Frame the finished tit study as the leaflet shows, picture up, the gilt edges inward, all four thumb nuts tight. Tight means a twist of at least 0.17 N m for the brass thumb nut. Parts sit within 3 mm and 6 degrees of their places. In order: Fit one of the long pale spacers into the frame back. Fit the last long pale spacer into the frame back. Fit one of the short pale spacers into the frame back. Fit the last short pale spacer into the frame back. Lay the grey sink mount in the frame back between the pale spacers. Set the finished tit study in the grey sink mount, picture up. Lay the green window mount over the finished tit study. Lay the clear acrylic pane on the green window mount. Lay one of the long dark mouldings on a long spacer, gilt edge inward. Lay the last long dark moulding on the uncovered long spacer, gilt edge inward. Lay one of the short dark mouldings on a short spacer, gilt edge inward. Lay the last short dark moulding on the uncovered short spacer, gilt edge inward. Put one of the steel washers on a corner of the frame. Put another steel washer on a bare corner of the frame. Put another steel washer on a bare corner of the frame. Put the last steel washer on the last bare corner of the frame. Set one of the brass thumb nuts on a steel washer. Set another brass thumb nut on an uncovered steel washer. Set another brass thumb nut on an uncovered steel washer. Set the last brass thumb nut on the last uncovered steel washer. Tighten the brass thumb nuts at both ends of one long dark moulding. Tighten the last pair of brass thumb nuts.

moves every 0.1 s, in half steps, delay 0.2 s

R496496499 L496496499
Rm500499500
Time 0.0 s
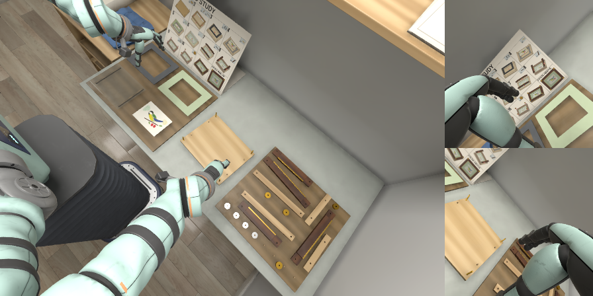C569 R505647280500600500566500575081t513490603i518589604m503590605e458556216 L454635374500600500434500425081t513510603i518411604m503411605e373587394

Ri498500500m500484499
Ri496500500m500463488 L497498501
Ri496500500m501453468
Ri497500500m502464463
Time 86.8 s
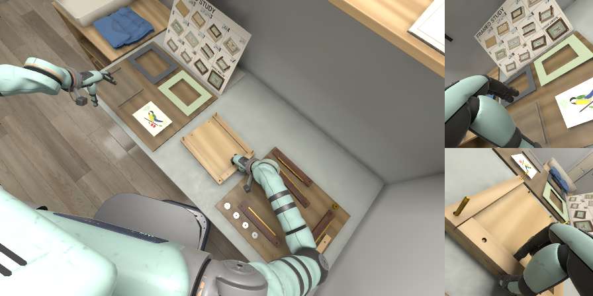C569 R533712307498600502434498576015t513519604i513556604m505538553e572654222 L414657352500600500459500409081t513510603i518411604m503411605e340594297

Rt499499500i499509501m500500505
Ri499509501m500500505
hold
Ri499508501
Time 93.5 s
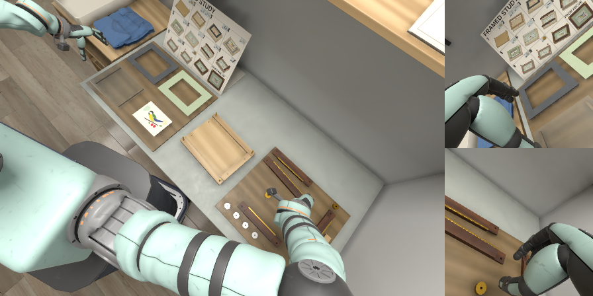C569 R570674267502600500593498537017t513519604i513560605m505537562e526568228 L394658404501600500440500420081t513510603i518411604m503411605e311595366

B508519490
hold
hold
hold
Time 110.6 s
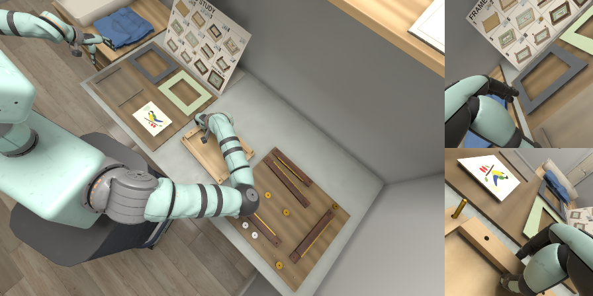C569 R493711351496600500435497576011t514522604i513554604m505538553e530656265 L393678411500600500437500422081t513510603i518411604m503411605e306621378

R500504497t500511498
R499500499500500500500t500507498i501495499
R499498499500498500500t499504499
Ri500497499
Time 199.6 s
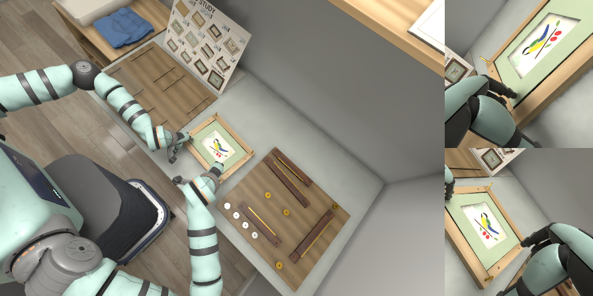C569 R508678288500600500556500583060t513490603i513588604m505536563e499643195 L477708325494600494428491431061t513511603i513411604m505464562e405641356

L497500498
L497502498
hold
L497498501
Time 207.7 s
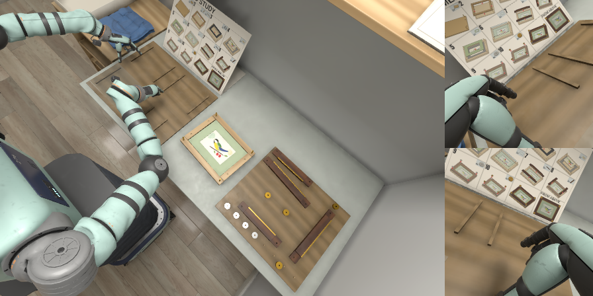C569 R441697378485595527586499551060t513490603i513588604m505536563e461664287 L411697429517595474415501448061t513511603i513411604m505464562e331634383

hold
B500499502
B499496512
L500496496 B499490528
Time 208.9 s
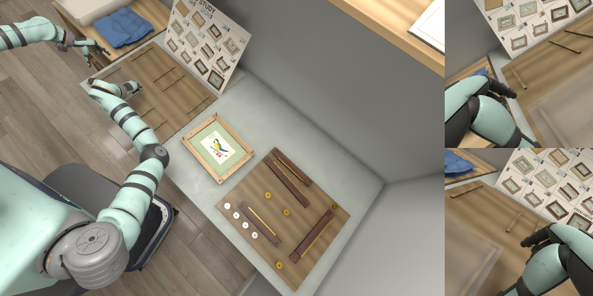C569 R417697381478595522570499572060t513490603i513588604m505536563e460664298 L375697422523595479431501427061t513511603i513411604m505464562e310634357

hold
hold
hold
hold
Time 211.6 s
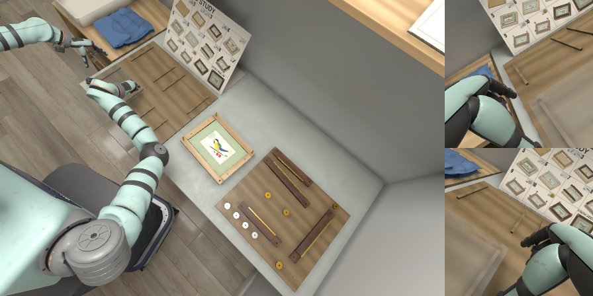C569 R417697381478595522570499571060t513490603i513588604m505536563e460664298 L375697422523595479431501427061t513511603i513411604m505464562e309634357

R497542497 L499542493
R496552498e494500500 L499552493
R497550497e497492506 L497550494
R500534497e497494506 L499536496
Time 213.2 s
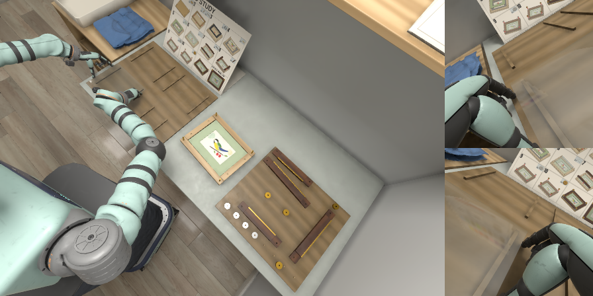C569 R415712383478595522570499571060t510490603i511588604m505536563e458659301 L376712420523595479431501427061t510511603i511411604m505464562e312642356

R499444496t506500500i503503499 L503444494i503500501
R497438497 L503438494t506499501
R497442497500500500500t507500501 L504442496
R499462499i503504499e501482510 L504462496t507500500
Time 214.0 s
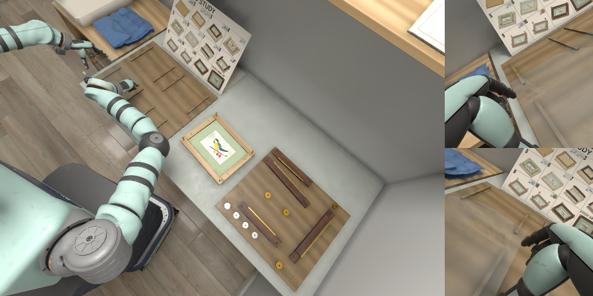C569 R415698382479595522570499571061t511490603i513590604m505536563e461654303 L375698420523595479431501427061t511511603i513411603m505464562e308634356

Rt509500500
Rt510500500 Lt509500501i503502501
L505496493i503503501
Rt511500499 Lt508499501i502505502
Rt511501499i502501500 Li502506502
R497496497t511503500 L506496492i502507502
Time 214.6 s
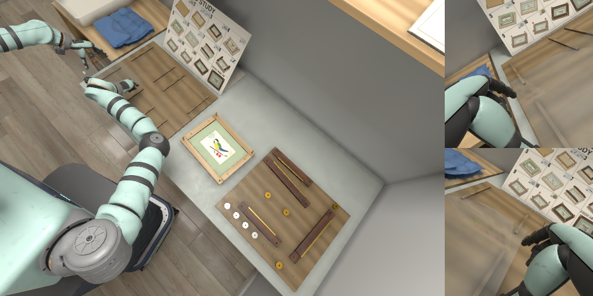C569 R415698382479595522570499572061t512490603i513590604m505536563e462654302 L375698420523595480431501427061t512511603i513412603m505464562e308634356

R507496490 L515496486t508498501i502507502
R521496484t506504501 L529496479i503508502
R539496472t505503501i501500500 L548496467i503508502e514488509
R554494461t506503500 L564496457t508497501i503508502
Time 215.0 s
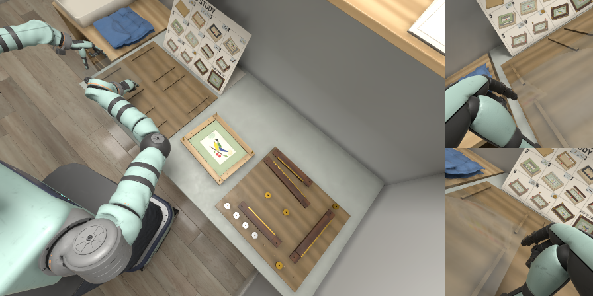C569 R418698381479595522569499572060t512491602i514590604m505536563e465655301 L378698419523595480431501427060t513512603i513416605m505464562e308633356

R561496457500504500500t505502500i501500500 L571494454i503508502
R563496456t504502500e561508469 L573494452500502500500t507496502
R563496456t506502500e562502465 L572496451i502506501
R563496456500502500500e560504462 L572496451499502499500t506495502
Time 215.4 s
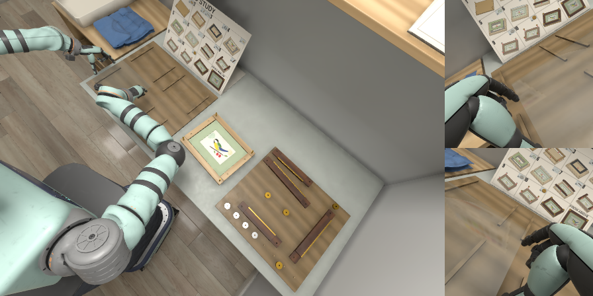C569 R431698372479595522570499571059t510492602i513590603m505536563e479658295 L391698410522595480431501428058t514512603i514420606m505464562e312630358

R564496455i502499501e557504459 L573496449
R563498456500502500500e556502457 L573496449t505496502i501504501
R563496456e553498454 L573494452500502500500
R563496456500502500500i502498501e552496453 L573496452t505496501
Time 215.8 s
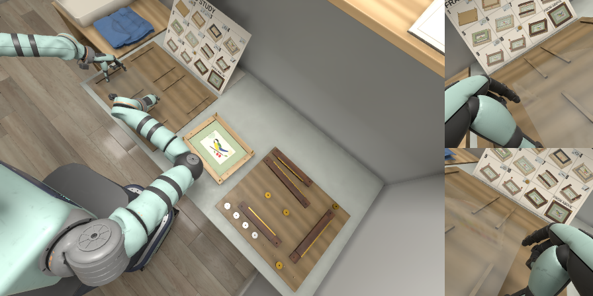C569 R445698362479595523571499570058t509493602i512591603m505536563e493659285 L406698401523595479431501428056t514511603i514421606m505464562e319628361

R564496455i502498501 L572496451
R564498455500502500500i502498501 L572496451499502499500i502503500
R563496456i502498501 L572496451t505497501
R563496456500502500500t505501500 L572496451i502502500
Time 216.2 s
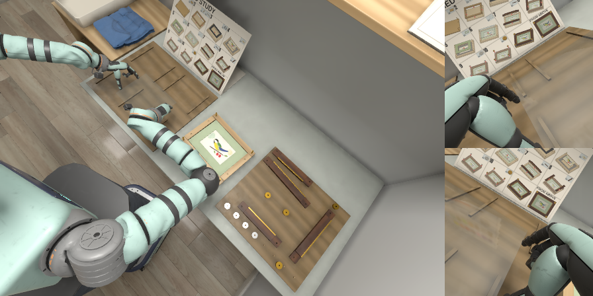C569 R457698354479595523572499570057t510493602i512590603m505536563e504658273 L419698393522595479430501429055t513510603i513422606m505464562e328629364

R563496456t506501500 L572496451
R564496458500502500500t505501500i503498501e539476442 L572496451501502499500i501502501
R564496458t503501500i503497501e537472442 L572494451
R563496456t507500500e531474439 L572494451t505498501
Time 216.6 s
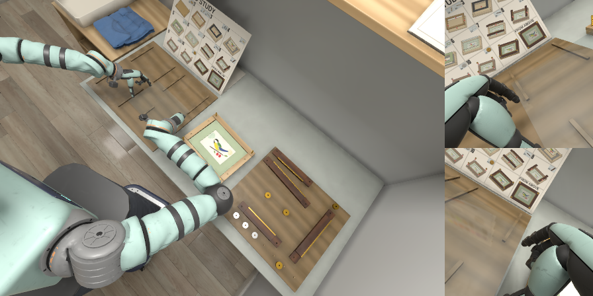C569 R472698344479595523572499569057t510493602i512590604m505536563e514654259 L433698384522595479429501429055t513510603i513421606m505464562e339633365

R561496455500502500500e525472439 L570496452499502499500
R560496456 L570496452
R561494457t506501500 L569496451
R561496457 L569496451
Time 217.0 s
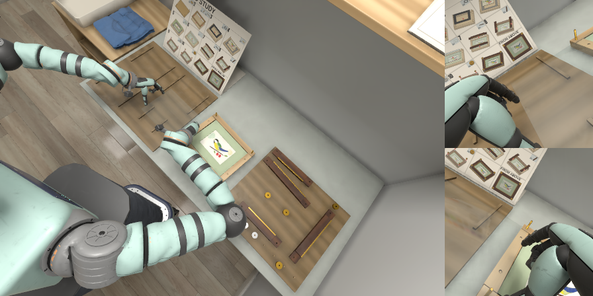C569 R488698334480595523573499568057t511492602i513589604m505536563e520648245 L450698374522595478428501431055t512510603i513421606m505464562e351636365

R561496457500502500500 L570496452500502500500i503501500
R561496457t505501501 L570496452e573504482
R561496457 L567494452e572504478
R560496459 L567494452t506498501e568508473
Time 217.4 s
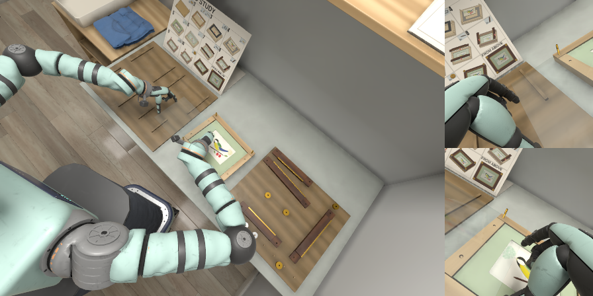C569 R502698324480595523574500567058t511492602i513589604m505536563e523640231 L465698364521595478427500431055t512510603i513420606m505464562e366638362

R558494457501502499500t506502501i502497501 L567494452500502497500e569508469
R560494456t504502500i502496501 L567496452e571508465
R560494459i503495501 L567496452t506499501e571506459
R558498460i503495501 L567498452t507499500i502502501
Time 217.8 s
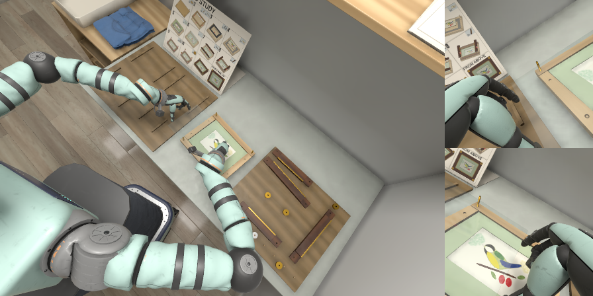C569 R516698315480595524575499566058t511492602i513588604m505536563e523631220 L479698355521595478427500432055t512510603i513420606m505464562e380639356

R551508464500502500500t506501500i503494502 L558508457501502499500
R538522471i503492503 L547520465i502502501
R521532484i503491503 L528530477t507499500
R504534496t506501501i503490503 L510534488t508499500
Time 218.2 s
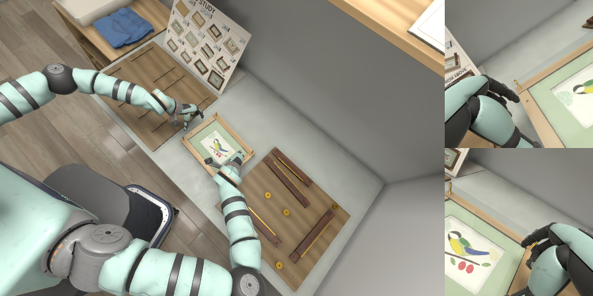C569 R528701306480595524575499566056t511492602i513586604m505536563e522626214 L492700347520595478426501433056t513510603i513421606m505464562e392642347

R496522501t505501501i503491502 L502522493t507498501i502501500
L499506493t506498501
L499498493499500499500t506497501i502499500
Rt506503501 Lt506496501
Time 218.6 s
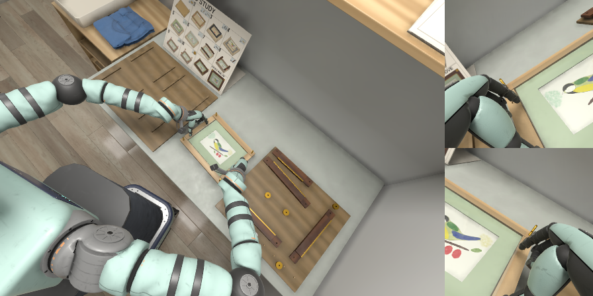C569 R530706306480595524575499566056t511490602i513581606m505536563e522629214 L493706347521595478426501433056t513512603i513421606m505464562e394645344

Rt505503500 Lt506496501
Rt504502500 Lt506496501
Rt506502500i503496501
R491498502t505501500 L500498494t506496501i501500500
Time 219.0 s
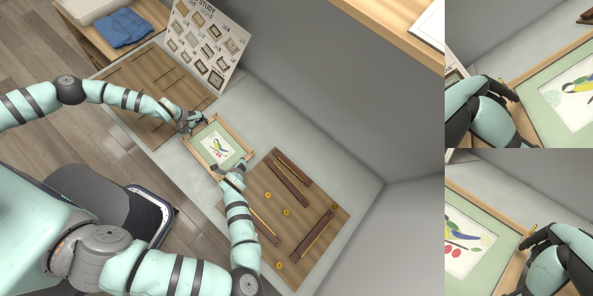C569 R530706306481595524576499566053t511492602i513580606m505536563e522629214 L493706347521595478426501433055t513510603i513420606m505464562e394645344

R488504505500498500500t502502500 L500504494
R487508507t505501500 L500510492499498499500t507496501
R488508505501498501500t504501501i503496501 L500510492i502500500
R488506505t505501501 L502508493
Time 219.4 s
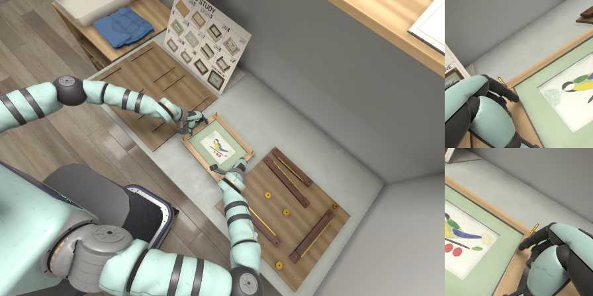C569 R530708306481595523575499566053t511493602i513581606m505536563e522631214 L493708347521595478426501432055t511509603i512419606m505464562e394646344

R493504504t502502500 L500504494t509497500
R493500501t506501500 L499500496t509498500
R496498498t506501500 L496498498t509498500i503501501
R497496497t504501501 L494496500t510499500
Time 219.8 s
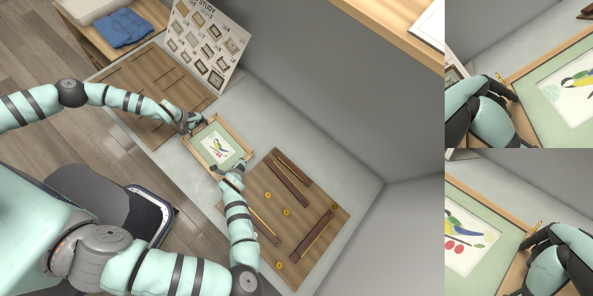C569 R530709306480595524575499566053t511493602i513581606m505536563e522632215 L493709347521595478426501432054t512508603i513418605m505464562e394647343

R499496496500498500500t505501501 L493496501i502502501
R499494496t504501500i503496501 L494494503t509499500i501502500
R499490496t504501500 L494490503t505499499i499497499
R499488496t505500500i501499500 L494488503t503499500i498492498
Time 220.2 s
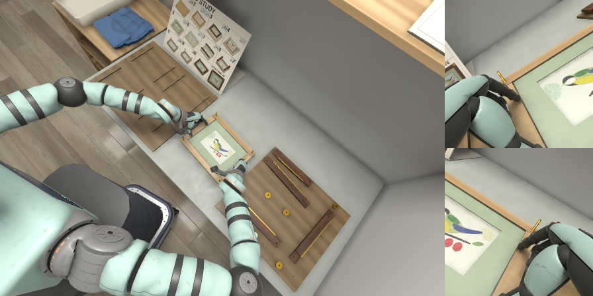C569 R530709305480595524575499566051t514494603i515578607m505536563e522631214 L492709348521595478426501432053t518507603i515420606m505464562e393647344

Ri498505499 Li498492498
Rt502499500i497510498 Lt501500500
R499496499i497510497 Lt500499500
Lt500500499
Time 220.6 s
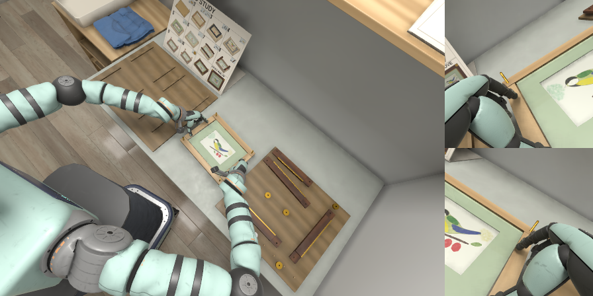C569 R531708305480595524575499567054t517494603i514585605m505536563e522630214 L492708348521595478426501432056t519507603i513413604m505464562e393647345

Ri499502499 Lt499499500i500498499
Lt499500499
R494496500t497497501 L494496500t498503501
R493496501t496496500 L492496500t496504501
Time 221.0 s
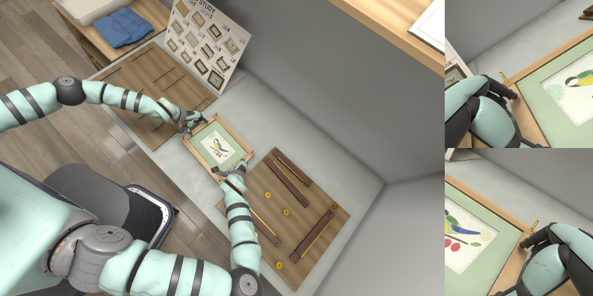C569 R531708305480595524575499567055t517493603i513586605m505536563e522630214 L492708348522595478426501432055t518506603i513414605m505464562e393647345

Rt496497500 Lt496503501
Lt497501500
Ri500503499
hold
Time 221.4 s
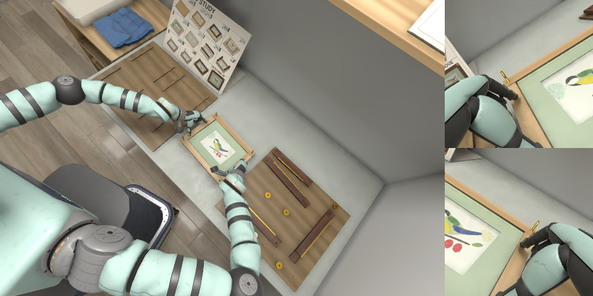C569 R530708305480595524575499567059t513489603i513586605m505536563e522630214 L491708348522595478427501432059t513510603i513414605m505464562e392647345

R487496498501500499500 L495496488501500499500
R466494493504502496500 L489494467504498496500e494500505
R448494488505504493500 L484494450506498495500e491504508
R443494488506504492500 L484492441505498493500e491512502
R451496491506502495500 L485494451505498493500e496514498
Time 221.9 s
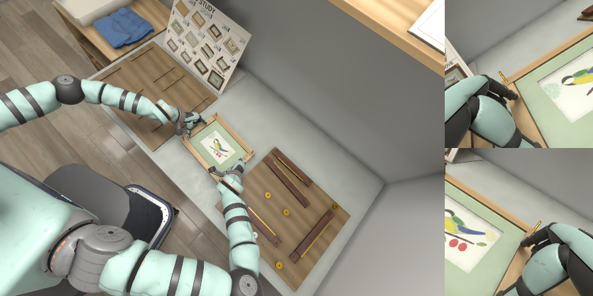C569 R524708304483595526576496565060t513489603i513588604m505536563e521632212 L490708342524595480427504432059t513510603i513414605m505464562e390647347

R471500494 L490500468504498496500
R489504500501500499500 L498504486
R500502503 L504502499
R507500505 L507500505
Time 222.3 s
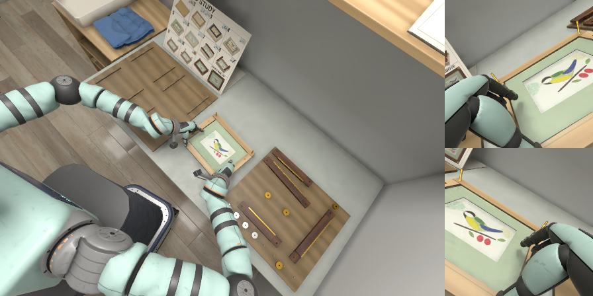C569 R518708303486595529576491564060t513489603i513588604m505536563e520635210 L488708335527595484429509431059t513510603i513414605m505464562e390650346

R510498505 L508498503
R508496506 L507496505
R504496507 L502496509
R500496508e504500513 L501496510
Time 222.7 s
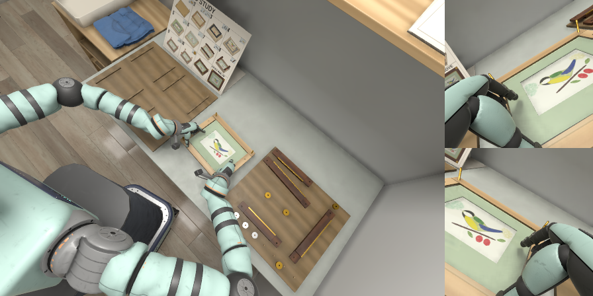C569 R520709304486595529576492564060t513489603i513588604m505536563e520635211 L490709336527595483428508431059t513510603i513414605m505464562e391649345

R500496511 L500496511
R501496510 L500496508
R504496504 L503496506
R504496502 L504496502
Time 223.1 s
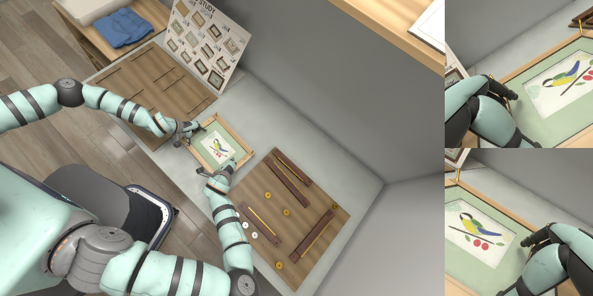C569 R520709306486595529576492564060t513489603i513588604m505536563e521636213 L491709338527595483428508431059t513510603i513414605m505464562e391649345

R503496500 L504496499
R504494502 L504494502
R506490503 L504492504
R505490506 L505492506
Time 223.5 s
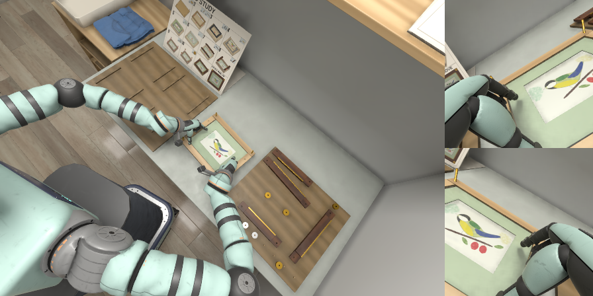C569 R522709307486595529576492565060t513489603i513588604m505536563e521635213 L492708339527595483428508431059t513510603i513414605m505464562e393649344

R509496510499500501500 L508496509
R509500510497500503500 L508500509497502503500
R505504506496498504500 L507504505494502505500
R500506503494496505500 L503504500494502505500
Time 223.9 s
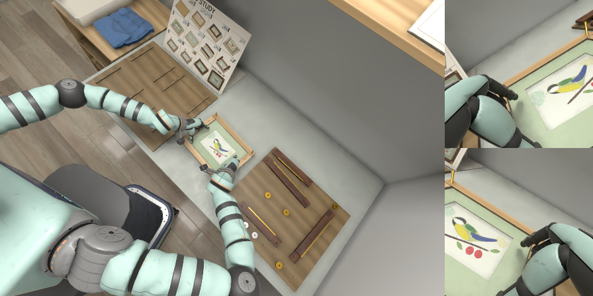C569 R524708309485595528576493565060t513489603i513588604m505536563e522635215 L494708341527595483428508431059t513510603i513414605m505464562e395648342

R499506501493496507500 L500504500494502505500
R496502501494498505500 L497504500496502504500
hold
hold
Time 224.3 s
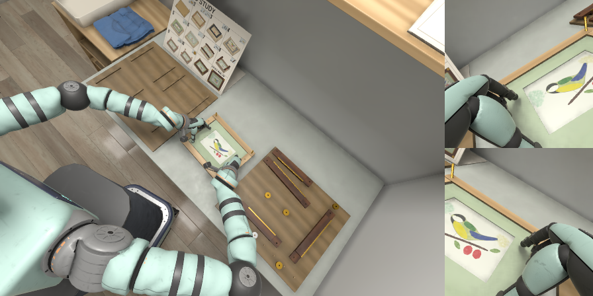C569 R524710309480595523575499567060t513489603i513588604m505536563e522635217 L496710341522595478427501432059t513510603i513414605m505464562e397648341

R499476499 L497474500
R499454499 L496452498i500496499e501468513
R501440499 L492436500e496458520
R510434499t500503501i500497501 L480430505501500501500i500497499
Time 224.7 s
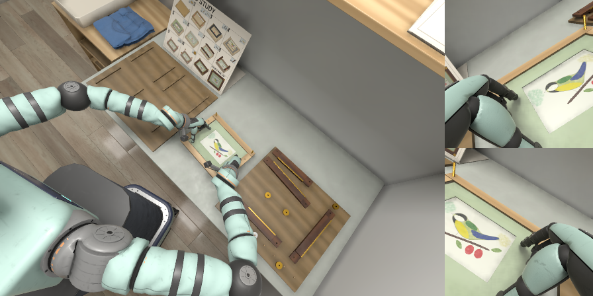C569 R525706309480595523575500566060t513489603i513588604m505536563e522631217 L496705341522595478427501432059t513510603i513414605m505464562e396645342

R540450502493500495500t500508501i500492501 L451444515501500504500
R571472503488502490500t500511501i500488501 L420464525503498506500
R588488504485504487500t500512500i500489500 L407478531505496506500
R592494503484504485500t500511500 L402482533504496507500
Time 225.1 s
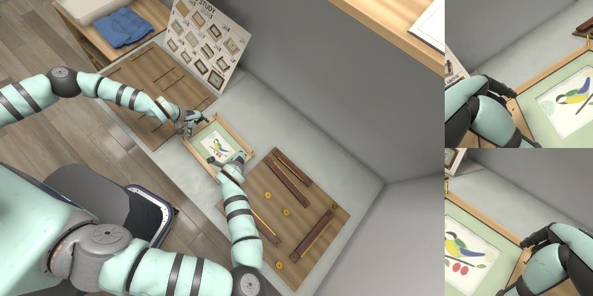C569 R534696309483597519575500566049t513497605i513580607m505536563e522624217 L486694344520596480427501431060t513510603i513411604m505464562e387637352

R592496503484502485500t500512500i500493499 L401484531504498507500
R593496501484502485500t500507500i500497500 L401484531504498507500e422474536
R593496501485504484500t500505500i500496500 L402484530504496507500e424470529
R586496502486504485500i500497500 L402484530504496507500e424472524
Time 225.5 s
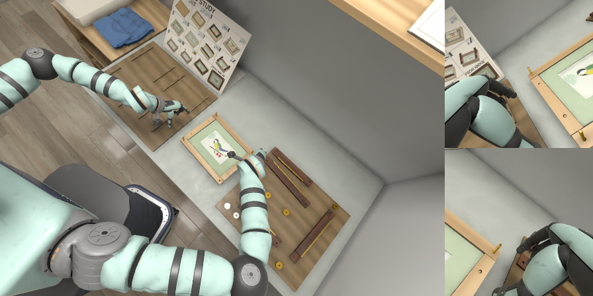C569 R552696310492599508576501565032t513509605i513571605m505536563e524626223 L468691351517597483429501430060t513510603i513411604m505464562e370633362

R552496501492502491500t501513498i501486498m500500498 L401486531504496507500
Rt500499500i500499500m500501500 L399486532504496507500
R499496499t501513498i501487498m500500499 L401484531504498507500
Rt499495501i499505501m500500501 L401484531505498509500
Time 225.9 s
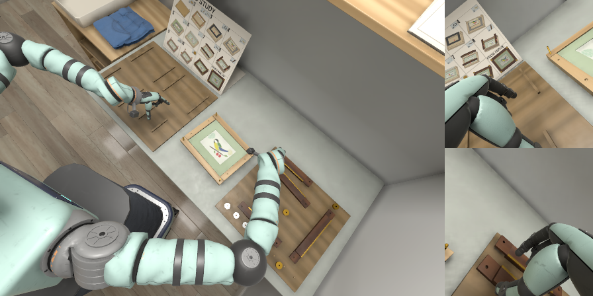C569 R567696310499600500577501563020t513516604i513562605m505536562e524629228 L447688358514598488431501428060t513510603i513411604m505464562e351627366

L402484533505496509500
L402486533504496507500
Rt500497500 L402486533504496507500e414468484
L402484533504496507500e422466477
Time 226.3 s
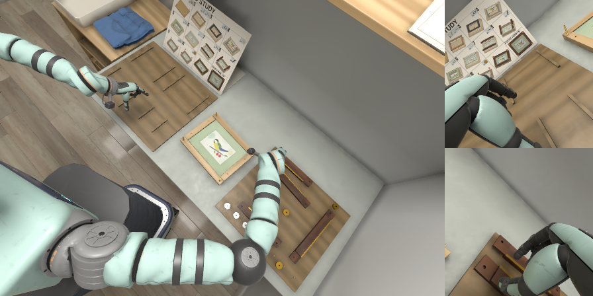C569 R567696310500600500577500563025t513513605i513565606m505536562e524629228 L423685366509599492433500426060t513510603i513411604m505464562e332622365

L401484531504496507500
L401484531505496506500
L404486531505496506500
L404484531504496507500
